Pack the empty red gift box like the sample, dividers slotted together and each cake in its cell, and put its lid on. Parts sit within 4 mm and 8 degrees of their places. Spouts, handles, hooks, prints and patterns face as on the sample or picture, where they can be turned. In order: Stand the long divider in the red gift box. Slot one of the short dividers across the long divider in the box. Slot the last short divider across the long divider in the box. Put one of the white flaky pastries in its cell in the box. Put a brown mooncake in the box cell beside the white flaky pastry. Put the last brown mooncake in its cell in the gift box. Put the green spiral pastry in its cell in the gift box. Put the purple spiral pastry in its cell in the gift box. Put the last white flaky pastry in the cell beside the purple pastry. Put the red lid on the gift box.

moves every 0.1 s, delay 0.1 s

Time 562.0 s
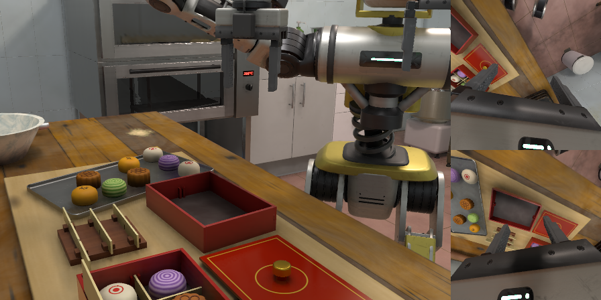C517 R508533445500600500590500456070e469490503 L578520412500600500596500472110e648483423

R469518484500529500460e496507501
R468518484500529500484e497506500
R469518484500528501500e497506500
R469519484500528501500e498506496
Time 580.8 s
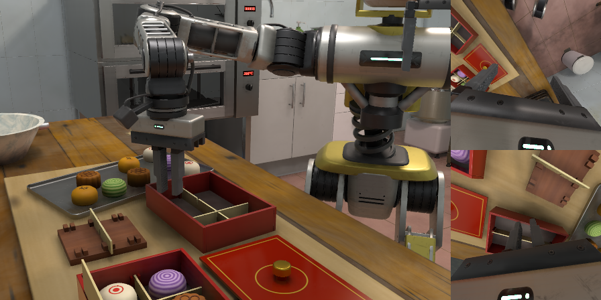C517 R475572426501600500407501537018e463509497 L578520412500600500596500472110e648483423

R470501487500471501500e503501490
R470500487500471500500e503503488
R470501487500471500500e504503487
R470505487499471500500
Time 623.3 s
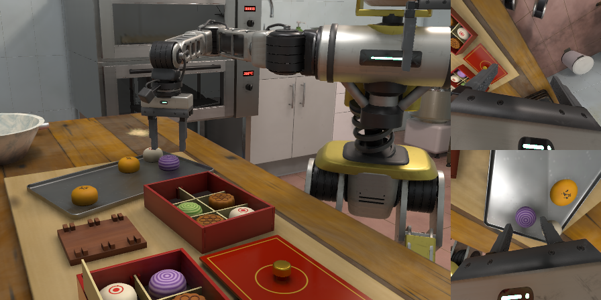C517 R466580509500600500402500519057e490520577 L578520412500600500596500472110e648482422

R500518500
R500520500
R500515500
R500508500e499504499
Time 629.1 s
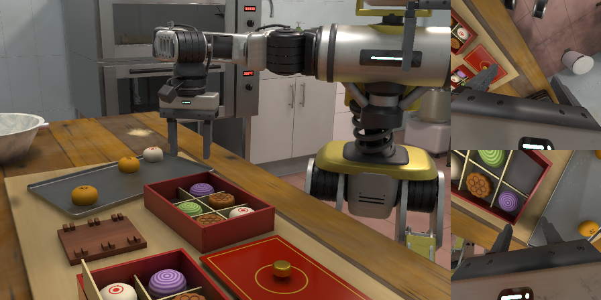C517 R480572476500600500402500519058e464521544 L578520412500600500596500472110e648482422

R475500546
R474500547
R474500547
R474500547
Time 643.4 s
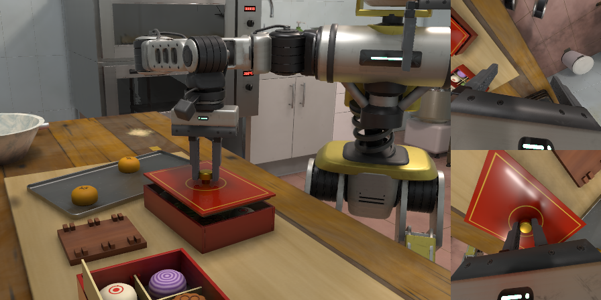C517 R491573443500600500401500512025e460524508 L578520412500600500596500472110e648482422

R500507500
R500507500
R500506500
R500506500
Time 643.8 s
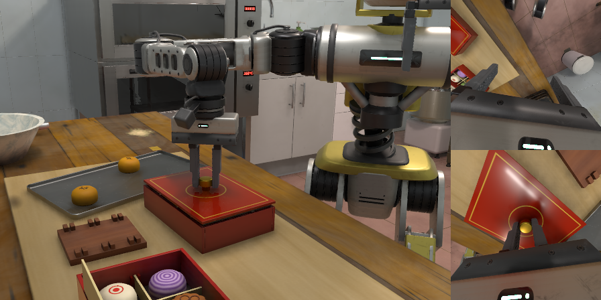C517 R491576443500600500401500512025e460525508 L578520412500600500596500472110e648482422

R500505500
R500504500
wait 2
R500500500
hold
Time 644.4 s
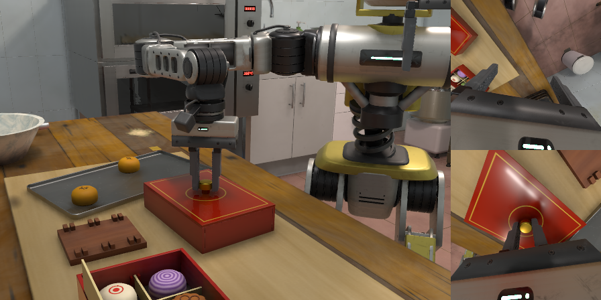C517 R491577443500600500401500512025e460526508 L579520412499600499596500472110e648482422

hold
hold
R500500500500500500525
hold
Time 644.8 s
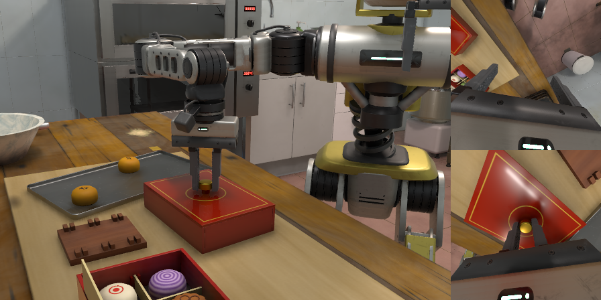C517 R491577443500600500401500512027e460526508 L578520412500600500596500472110e648483422

hold
hold
R500497500
R500487500
R500476501
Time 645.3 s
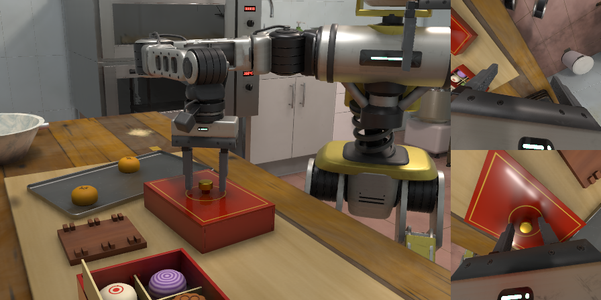C517 R491577443500600500401500512050e460526508 L578520412500600500596500472110e648482423

R502465503
R505461508
R509463515
R511470519
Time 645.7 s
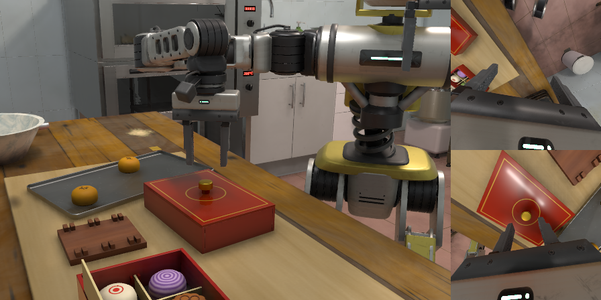C517 R491566444500600500401500512050e460523508 L578520412500600500596500472110e648482422

R510478517
R507487511
R503494505
hold
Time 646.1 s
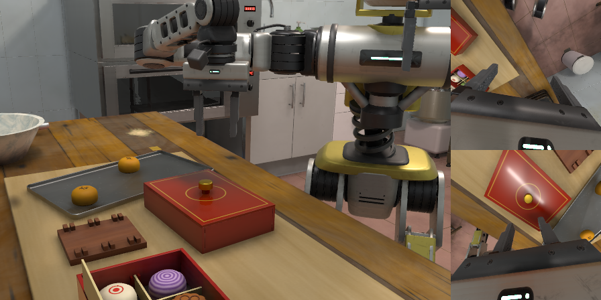C517 R496554451500600500401500512050e459520510 L578520412500600500596500472110e648483422

hold
hold
hold
hold
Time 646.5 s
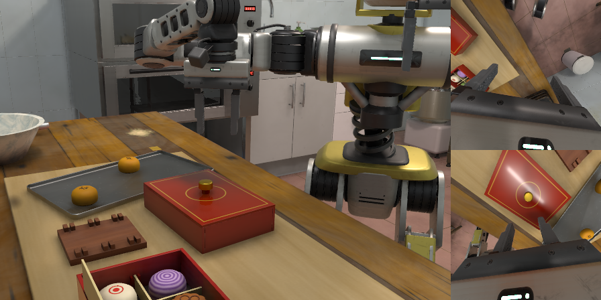C517 R496554452500600500401500512050e459520510 L578520412500600500596500472110e648482422

hold
hold
hold
hold
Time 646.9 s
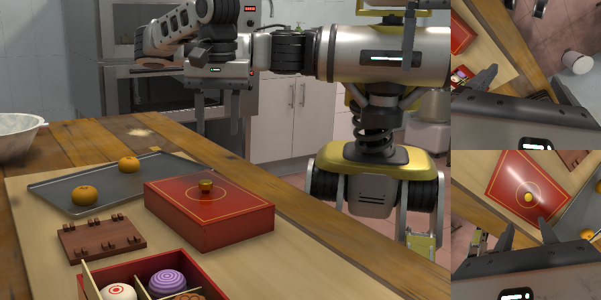C517 R496554452500600500401500512050e459520510 L578520412500600500596500472110e648482422

done
